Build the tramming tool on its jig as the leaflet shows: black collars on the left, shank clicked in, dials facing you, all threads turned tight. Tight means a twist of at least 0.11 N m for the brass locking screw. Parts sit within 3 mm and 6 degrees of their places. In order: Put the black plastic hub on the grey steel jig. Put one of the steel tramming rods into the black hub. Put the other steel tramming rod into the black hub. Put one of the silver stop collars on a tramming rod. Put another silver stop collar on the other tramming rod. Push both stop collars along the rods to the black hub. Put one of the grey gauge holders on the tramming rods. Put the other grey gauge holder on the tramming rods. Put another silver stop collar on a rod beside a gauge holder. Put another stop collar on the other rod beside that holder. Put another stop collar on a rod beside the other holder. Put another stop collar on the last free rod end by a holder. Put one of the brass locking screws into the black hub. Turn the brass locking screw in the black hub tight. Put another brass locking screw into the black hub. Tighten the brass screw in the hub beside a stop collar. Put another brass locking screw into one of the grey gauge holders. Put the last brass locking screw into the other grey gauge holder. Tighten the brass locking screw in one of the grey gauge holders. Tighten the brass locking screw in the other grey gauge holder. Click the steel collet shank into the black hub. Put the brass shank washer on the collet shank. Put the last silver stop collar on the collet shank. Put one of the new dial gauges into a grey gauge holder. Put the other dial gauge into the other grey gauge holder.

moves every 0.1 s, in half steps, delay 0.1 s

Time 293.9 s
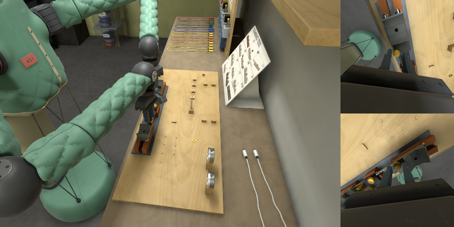C543 R470655416500600498465498406028e411593306 L470656474500600502589501455029e451566593

R498498500500436500500 L498496500500388498500e505504491
R496498500500438502500 L496500500500388498500
R496496500500436502500e507496505 L498498500500388498500e505502491
R498498500500436500500 L498498500500386498500
R498498500500438500500 L498496500500388498500e504498496
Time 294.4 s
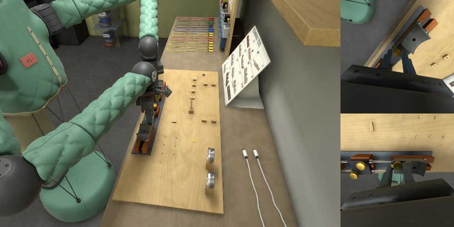C543 R470655416500600498521498402028e411591305 L470656474500600502586499551029e451565593

R498498500500438500500 L496498500500388498500
R498496500500436502500 L498496500500386498500e504500496
R498496500500438502500 L498498500500390498500
R498496500500436500500e507496505 L498498500500386498500e505506493
R498498500500436500500 L498498500500386498500
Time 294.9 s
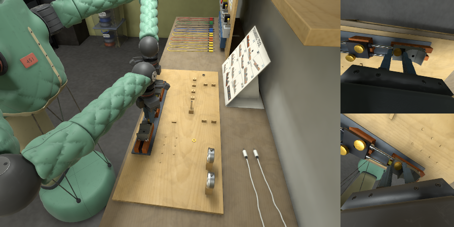C543 R470655416500600498570499429028e411590305 L470656474500600502503498600029e451565593

R498496500500438500500 L498498500500388498500e505502491
R498498500500438502500 L498498500500388498500
R498498500500436502500 L498496500500388498500e504502496
R498502500500450500500 L498500500500412498500
R498508500 L498508500500454498500
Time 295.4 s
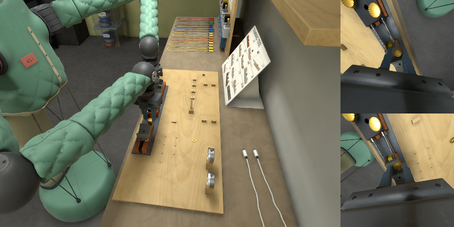C543 R470655416500600499597500477028e411590305 L470656474500600502418499558029e451564593

R498508500500494500483 L498510500500488498483
R498504500
L496498500500500500500
hold
hold
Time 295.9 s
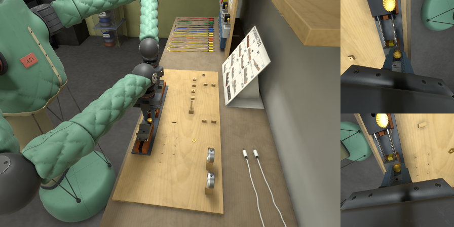C543 R470657416500600499599500483020e411590305 L470657474500600502412499548021e452565593

hold
R498498500500524500500 L498496498500524500500
R498498500500566498500e507506507 L498496498500566502500e505504493
R498498502500598498500 L498496498500598502500
R496498502500610498500 L498496498500608502500e505506493
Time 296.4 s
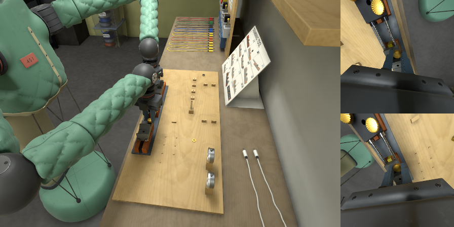C543 R470657416500600498585499447020e411591306 L470657474500600502437499577021e452566593

R496498502500614498500 L498498498500612502500e505504493
R498498500500614496500 L498498498500612502500
R498498500500618496500e505512506 L498498498500616502500e505506491
R498498500500618498500 L498498498500616502500
R498498502500618498500 L498498498500616502500e505504493
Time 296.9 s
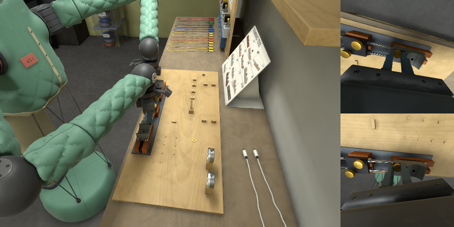C543 R470657416500600498497498400020e411593305 L470657474500600501532499595021e451566593

R498498502500616498500 L498498498500616502500
R496498502500618498500e505514506 L498496498500616502500e507504487
R496498502502618498500 L498496498500616500500
R498498504502602498500 L498496498500602500500
R498498504502558498500 L498498498500556500500
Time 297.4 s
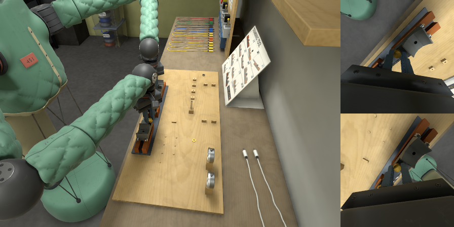C543 R470657415500600498414499449020e411596305 L470658474500600502597499525021e452566593

L498496498500520500500
R498498500500488500500 L498498500500490500500
hold
hold
hold
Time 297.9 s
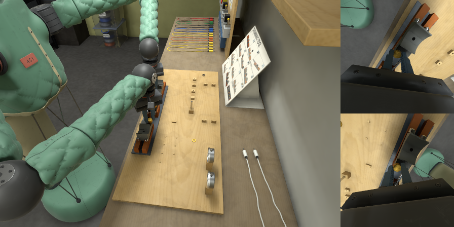C543 R470657416500600498413499451020e411596305 L470658474500600502597499522021e452567593

hold
R498498500500516500500 L498498500500516500500
R498498500500532500500 L498498500500532500500
R498498500500542500500 L498496500500542500500e504502496
R498496500500542500500 L498496500500540502500
R498496500500528500500 L498498500500526500500
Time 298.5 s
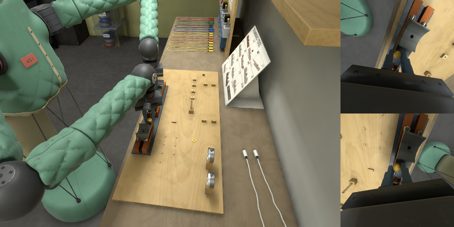C543 R470657415499600498404499474020e410597305 L470658474500600502600500498021e452567593

L496498500500512500500
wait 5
R498496502
hold
hold
R498496502500516498500 L498496500500508500500
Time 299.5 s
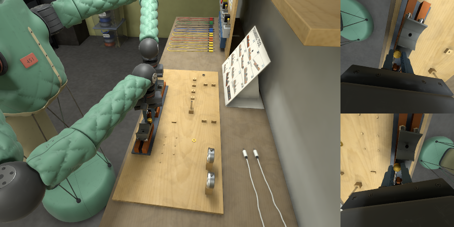C543 R470657415500600498402499479020e411598305 L470658474500600502600500493021e452567593

R498496502500530498500 L498496500500516500500
R500496502500536500500e507500505 L498496500500522500500
R500496502500536500500 L498498500500520500500
R500496500500524498500 L498498500500512500500
hold
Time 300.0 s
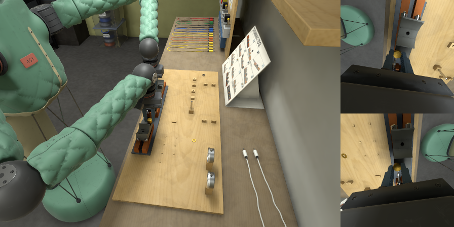C543 R470657416500600498400500504020e411597306 L470658474501600502598500479021e452567593

R498496500
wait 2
L498498500500514500500
L498498500500528500500
L498498500500536500500e505504491
L498498500500532500500
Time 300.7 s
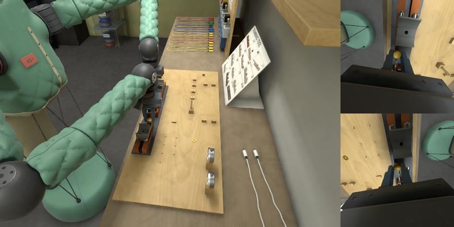C543 R470657416500600498400500504020e411597306 L470658474501600502595500467021e452567593

L498498500500522500500
hold
hold
R500496500500502500510 L496496500500502500510
R500496500500502500508 L496496500500502500508
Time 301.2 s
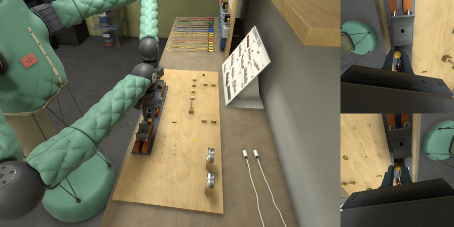C543 R470657416500600498400500505020e411597306 L470658474501600502590500456021e452567593

hold
L498498500
R496498500
hold
hold
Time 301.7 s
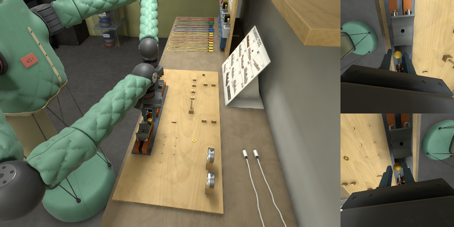C543 R470657416500600498400500505028e411597306 L470658474501600502589500455029e452567593

hold
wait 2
R498476500 L498474500
R497456494 L504456496500502500500
R495450470 L530458481500508500500e512484475
R490464439 L561480466500518500496e526494451
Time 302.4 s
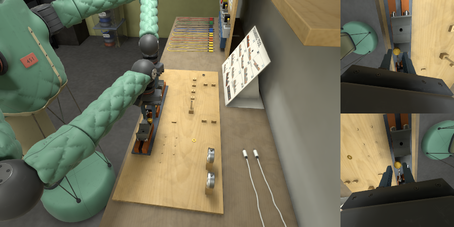C543 R470651414500600498400500505028e409594304 L472652473501600501588500453029e452564592

R489470407 L590492450500534502500e536508436
R488470389502500500500 L605496440498550500494e541520424
R485466381 L613498436498562500500e543522418
R484468389502500502500 L609498440498566498500e540522414
R486472409 L609496442498560498500e538522412
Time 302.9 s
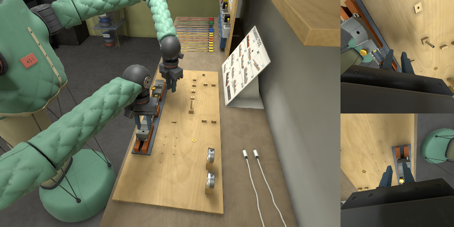C543 R467643387500600499400500505028e388590288 L499651458500600501560501420023e460566575

R490480433 L606500446498548498500e536526410
R495488468500498500500 L581510459498530498500
L554518473498516498500
R498496504 L523516490
L506504499500502498500
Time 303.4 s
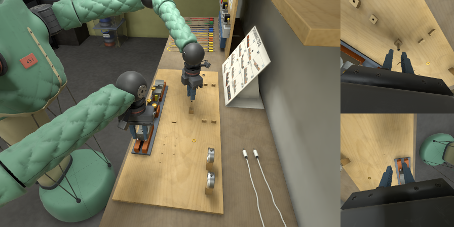C543 R466641377499600500400499505028e381589284 L517654448499600500538500408023e466571562

hold
hold
hold
hold
hold
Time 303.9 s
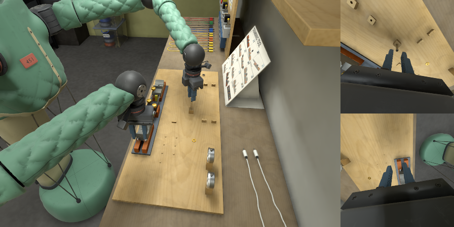C543 R466641377499600500400499505028e381589284 L517654448500600500538500407023e466570561

hold
R498496504 L498496504
R498496504 L499496506
hold
hold
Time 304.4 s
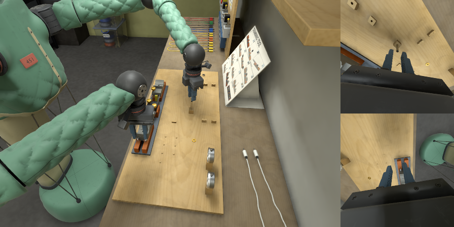C543 R466641377499600500400499505028e381589284 L517654449500600500538500407023e466570562

hold
L498510500
L496524502
L496534502
L496530502
L496518500
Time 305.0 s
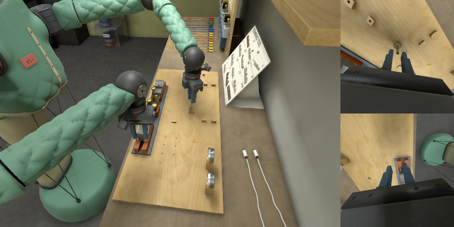C543 R466641377499600500400499505028e381589284 L517660449500600500538500407023e466574561

hold
L498496502
hold
L498496502500500500478
hold
L498498502
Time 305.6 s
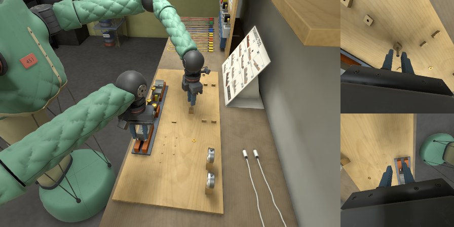C543 R466641377499600500400499505028e381589284 L517661449500600500538500407021e466575561

hold
hold
hold
L498472502e503492488
L494448503e501480490
L466438499e498474498
